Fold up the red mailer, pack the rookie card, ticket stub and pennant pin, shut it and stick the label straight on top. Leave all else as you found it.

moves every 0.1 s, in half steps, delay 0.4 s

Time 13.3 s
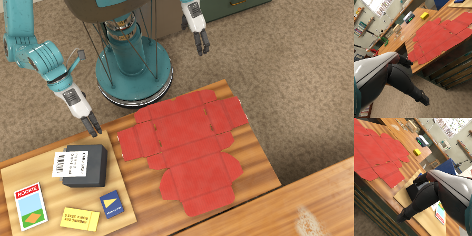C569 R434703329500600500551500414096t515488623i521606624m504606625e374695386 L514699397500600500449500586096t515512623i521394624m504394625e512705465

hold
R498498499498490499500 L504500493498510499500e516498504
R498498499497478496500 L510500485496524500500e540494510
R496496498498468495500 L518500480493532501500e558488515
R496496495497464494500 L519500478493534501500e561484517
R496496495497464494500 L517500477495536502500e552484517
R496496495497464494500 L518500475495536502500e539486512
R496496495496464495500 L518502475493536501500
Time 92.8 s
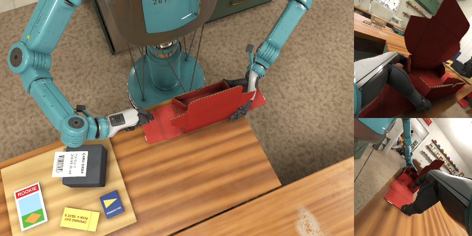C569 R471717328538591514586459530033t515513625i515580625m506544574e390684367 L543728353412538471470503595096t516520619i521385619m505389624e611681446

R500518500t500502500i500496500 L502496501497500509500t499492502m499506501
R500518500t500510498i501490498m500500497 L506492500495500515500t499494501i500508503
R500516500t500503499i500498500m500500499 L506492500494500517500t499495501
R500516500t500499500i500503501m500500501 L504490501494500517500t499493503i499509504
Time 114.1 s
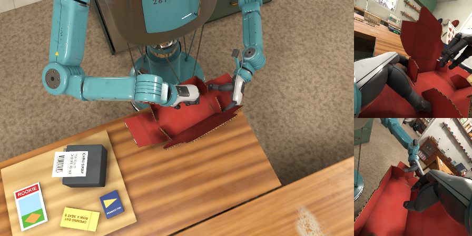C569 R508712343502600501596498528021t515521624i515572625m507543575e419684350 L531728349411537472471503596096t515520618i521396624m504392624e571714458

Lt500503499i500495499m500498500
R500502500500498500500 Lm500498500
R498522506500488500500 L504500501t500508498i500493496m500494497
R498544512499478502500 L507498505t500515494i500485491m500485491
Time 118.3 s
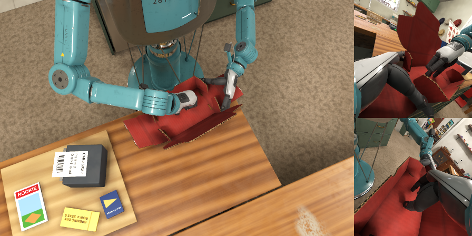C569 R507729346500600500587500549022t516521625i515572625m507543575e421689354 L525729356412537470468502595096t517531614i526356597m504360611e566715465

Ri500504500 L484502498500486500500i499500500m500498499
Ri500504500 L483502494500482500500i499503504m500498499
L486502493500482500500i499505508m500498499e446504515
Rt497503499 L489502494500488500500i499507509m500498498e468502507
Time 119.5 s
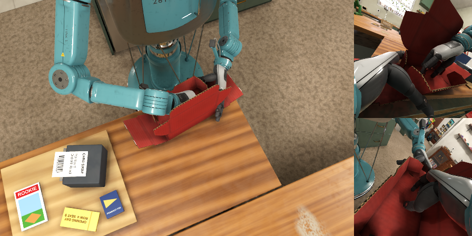C569 R507729346500600500587500549022t515521624i515573625m507543575e421689354 L520730357419537454452504588096t517531614i526358599m504351606e551716472

L492504493t498487505i494543522m500528509e512500490
L486508497504504499500t500489504i497541516e512502491
L484510496t500493504i499524510e512502491
Ri498510501 L484510496t501501498i500512505m500503501e509502493
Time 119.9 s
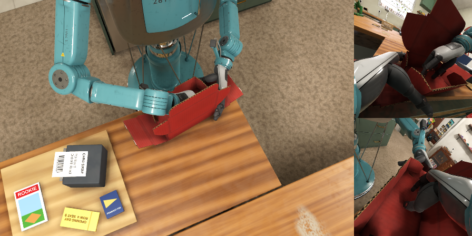C569 R507729346500600500587500549022t515520624i515571625m507543575e421689354 L522728356420536453451505587096t516526617i522371611m504379620e552716472

Rt499503500i497511501 L486510497t500501498i500508503e509500493
Ri497512501 L486508497504504501500e512500491
Rt500502500i497512501 L489506496m500501500e512500491
Ri497512501 L491506495
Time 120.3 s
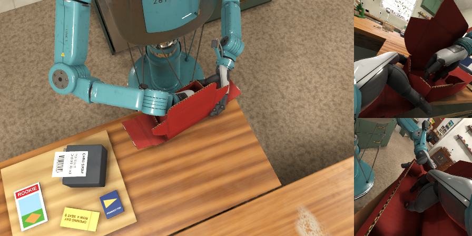C569 R507729346501600501587499549019t514522624i516568625m507543575e421689354 L522728355420537452450505587096t515525616i521384619m504388622e554716471

Rt501501500i498512500 L492504493t500499500i500509504
Ri498512500 L493504491t500498501m500502500
Rt501500500i498512500 L495502492503502499500i500510504
L495502490t500498502m500502501
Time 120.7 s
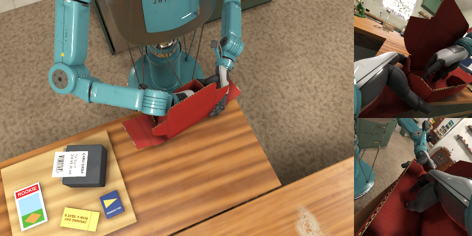C569 R507729346501600500587499549019t513523624i515570625m507543575e421689354 L522728354420537452450505587096t515525615i521384618m504388622e555716470

Rt501500501i499508501 Lt500497502i500509504m500502501
Ri499507501 Lt501496502
Rt501500501i500505501 Lt501495502i500509504m500503500
Ri500504501 Li500512504
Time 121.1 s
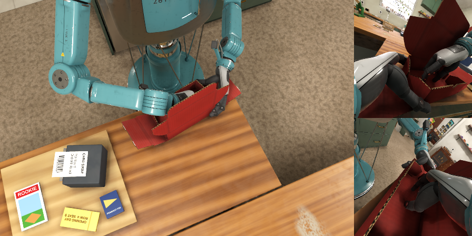C569 R507729346500600500587500549021t514522624i514575625m507543575e421689354 L522728354420537453450504587096t514524616i521386619m504390622e555716469

Ri500503501 Lt502495502i500513505m500504501
Ri500502501
Ri501502501 Lt502493503i500513505m500504501
Ri501501501
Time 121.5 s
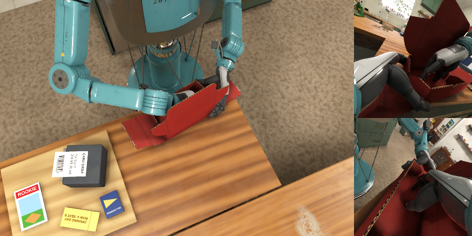C569 R507729346501600500587500549023t515521625i514576626m507543575e421689354 L522728354420537453451504587096t514522617i521386619m504390622e556716469

Rt501501500i501501500 L496502494502500501500t502491504i499514505m500505501
R496522501i501501500
R495518502i501500500 Lt502488505i499515505
R495512502
R495508502i500499500 L496502494t503488504i500512504
R497504501t500502499i500498499 L497502497t503490504i500510504m500503500
R499498502i501498499 L501502498t503491503i499509503m500502500
R497490501 Lt502492503
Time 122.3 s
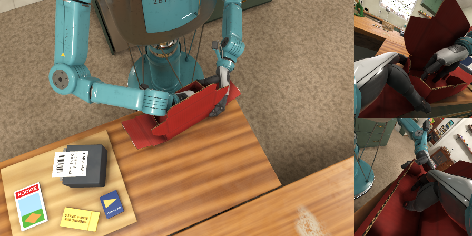C569 R507729346501600500587500549024t515520625i515575626m507543575e421689354 L522728354420537453451504587096t514524617i521388620m504392623e556716469

R496478499i500498500
R495472496t500499500i500499500 Lt498492502i499511504m499503500
R497482497 Lt498491503i499512504m499504500
Lt498490503i500513504
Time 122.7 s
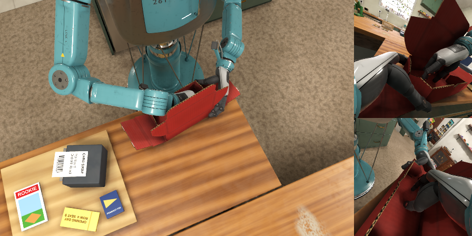C569 R507728346500600500587500549021t515522624i516573625m507543575e420688353 L522728353420537453451504587096t517523618i521387620m504391623e556716469

Lt498487505i500516505m500506501
Lt499486505m500507501
Lt499485505
Lt499486505i499514505m500506501
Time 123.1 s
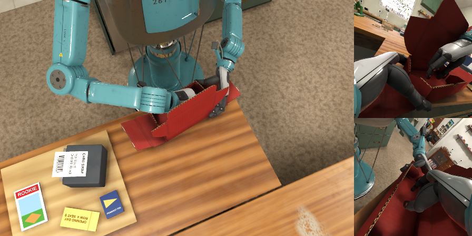C569 R506724345500600500587500549021t515522624i515572625m507543575e420687353 L522728353420537453451504587096t516522618i521387620m504391622e556716469

Lt499487504i499513504m500505501
L501502503t499488504i499512505
Lt499489503i499512504
L499502502t499491503i499512504m499505501
Lt499492502
hold
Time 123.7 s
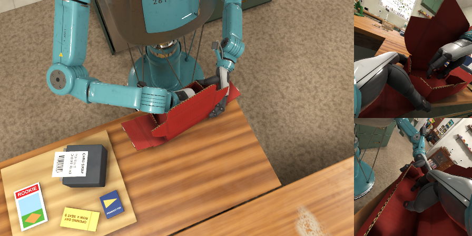C569 R506724345500600500587500549021t515521624i515572625m507543575e420687353 L522728353420537453451504587096t515522618i522388620m504391623e556716469

hold
R499478504 Lt499491503i499514505m500506501
R494448504 Lt499488504i499516505m500507501
R484428498502502494500
R472426490506506489500
R458432481508506484500 L506500500500502500500
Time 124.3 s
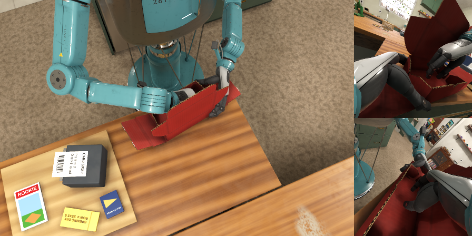C569 R506723346500600500587500549021t515521624i516572625m507543575e420687352 L522728354420537453451504587096t516522618i522387619m504390623e556716469

R448440473509506482500 L518500498500506500500
R440452466509508482500 L525500496502508501500t500489504i499514505
R434464464509508482500 L527502497502508501500
R429480462509508482500 L527502497500508500500
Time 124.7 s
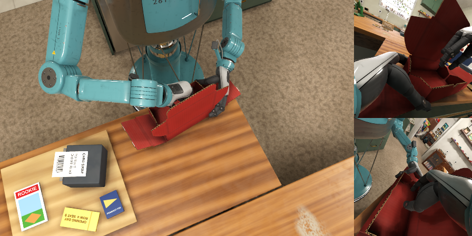C569 R501708344507600503588492546021t515521624i516572625m507543575e414682351 L522728354420537454451504587096t515522618i522388620m505391623e557716469

R427496461509506482500 L527502497500506500500t499490503i498512504m499505501
R429510460509506482500 L527500497502508501500t499491503
R429518462509506482500 L527500497502508501500t499492502i498511504m499504500
R433524463507506488500 L527502497500508500500t499493502i499511504
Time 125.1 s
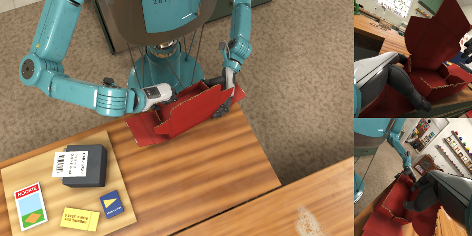C569 R488699336521597508589477540021t515521624i516572625m507543575e400679355 L528728353417537458457504590096t516523618i522388620m505391623e568714467

R438530467505504493500 L527502497500508500500
R442540473501502496500 L529502498500508500500t498491503i499513505m500505501
R445554476 L527502497502506501500t498488504i499516505m500507501
R463566485e497508509 L527502497502506501500t498487504e537478486
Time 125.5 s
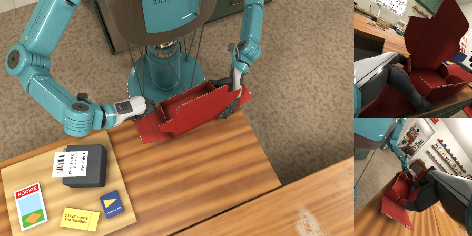C569 R472703327534593513587463534021t515521624i516572625m507543575e391678362 L534728353415537464462504593096t516522618i522387620m504391623e578710464

R488572493 L527502497502508501500t499488504e535478485
R502554501 L522502497i499514505m499506501e523484489
R504524501 Lt499487505i499514505
Lt499488504
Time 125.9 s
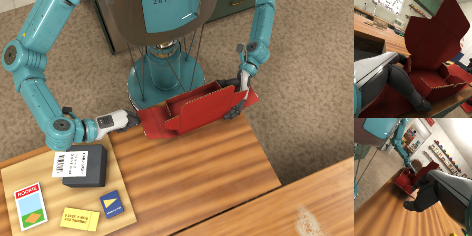C569 R463713323536592513586462533021t515521624i516572625m507543575e389680365 L538728353413537468467504594096t515522618i522388620m505391623e587706461

Lt500490504i498514505m499505501
R500500500 Lt500491503i498512504
Lt500495501i498510503m499503500
R500504500 Lt500498500i499507503m500502500
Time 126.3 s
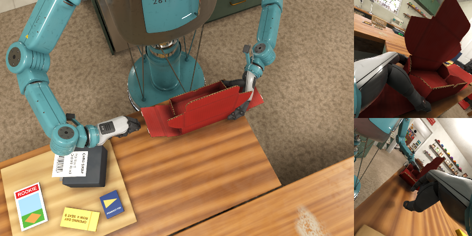C569 R463720323535593513586462533021t515521624i516572625m507543575e390682365 L541728353412537470469504595096t515523618i522387620m505391623e590704460

R507506505 Lt500501498i499506502m500501500
R528510512 Lt499502498i499505502
R543506516 Lt498503497m499500500
R542488513 Lt499502498i499503502
R534468512 Lm499499500
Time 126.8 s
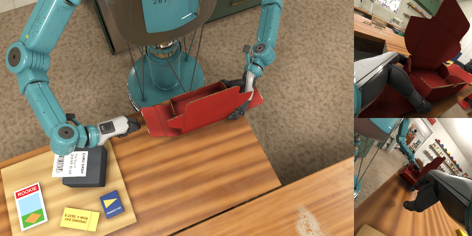C569 R464720323535593513587462533021t515521624i516572625m507543575e391682365 L541728353412537470469504595096t516523617i522386619m505390623e590704460

R538460514 Li499503501m500499500
R548462515 Lt499502499
R561468520
R570476525i499500501
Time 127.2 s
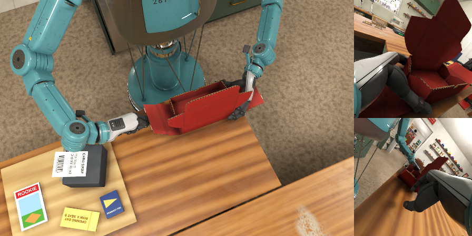C569 R472718327535593513587463533021t515521624i516572625m507543575e393683365 L541728353412538470469503595096t516525615i522385619m504390623e590704460

R575484527 Li499502501
R575494527
R573512528i500507500 Lt501501499i500506503
R557518518500500500500i500506500
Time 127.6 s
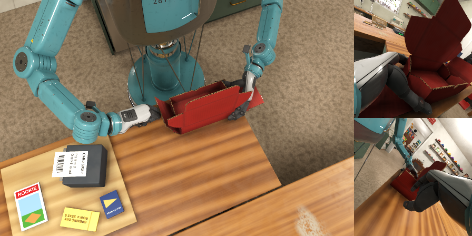C569 R483711331535593513587463533021t515521624i515571625m507543575e397684362 L541728353412538470468503595096t515526614i522386619m504389623e590704460

R538520514501500496500i500507500e520512499 Lt498502499
R531528515i499512501
R529534515499500508500i498517502 Lt501502499
R530536517495500519500i498521502
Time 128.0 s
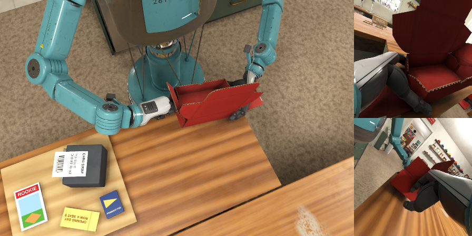C569 R496711335536592514586462533017t515521624i516564624m507543575e404688360 L543728353413538470468503595096t516525615i520382617m504389622e591703461

R528534516492498527500i498524503m499501500
R526532516490498533500i498528503
R526532518489498536500i498531503m499501500
R527532520488498538500i499532501 L468502495
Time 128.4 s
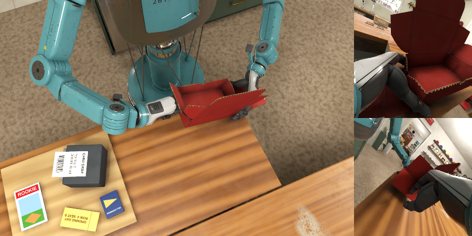C569 R499715336535593513587463532014t515521624i516559623m507543575e406689360 L544728353413538469468503595096t512529613i518380616m504389622e591703461

R529532521488496538500i499534500m500501501
R501498498501500496500i499534499 L499502497500500500500
Ri500535498
Ri500531498
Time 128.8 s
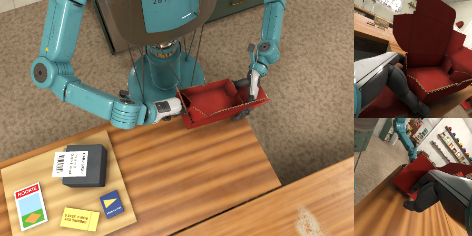C569 R499718336517598506593482533016t515521624i515562625m506543573e409686356 L546728354413538469468502595096t511528613i517378615m504389622e592702462

R511502506498498506500 L484502498
Ri499521498
Ri499520499
hold
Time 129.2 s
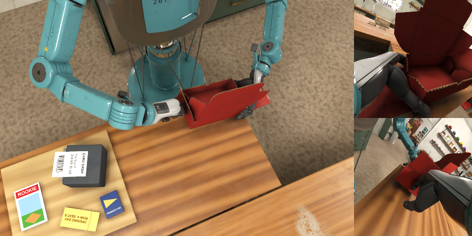C569 R498718335521598507592478532024t515521624i515577625m506544574e407686357 L548728354413538469467502594096t512527614i519382617m504389622e593702462

Ri499519499
Ri499518499
Ri499517499
Ri499516499
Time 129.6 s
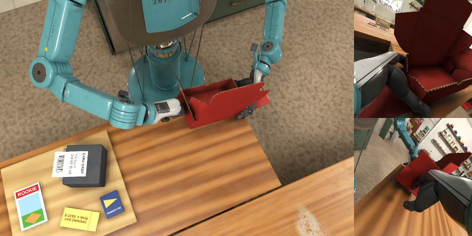C569 R498718335520598506592479533024t515521624i515577625m506544574e407686356 L548728354413538469467502594096t512527614i519382617m504389622e593702462

Ri499516500 Lt503499501i502507504
R506510506501498504500i499515500 Lt501500500i501503502
R501518504499498508500i499515500 Lt500501500i500501500
R499522502498498512500i499514500 Lt500502499i500500499m500499499
R497524501497496514500 Lt501502499i500500499m500498499
